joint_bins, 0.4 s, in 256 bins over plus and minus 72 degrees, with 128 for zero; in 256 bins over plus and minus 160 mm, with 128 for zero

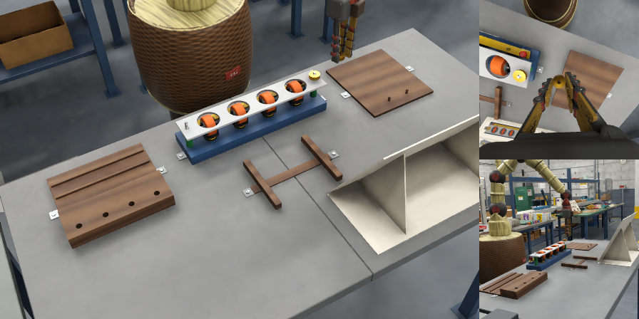R joints -14 5 35 100 0 40 7, 513 120 126, 0 0 -100, -11 99 0, 27. Torso joints 255. Camera 1237 -832 992, -53 43 -73, 67 74 -5

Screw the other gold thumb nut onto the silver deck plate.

144 120 128 135 128 129 84 47 128
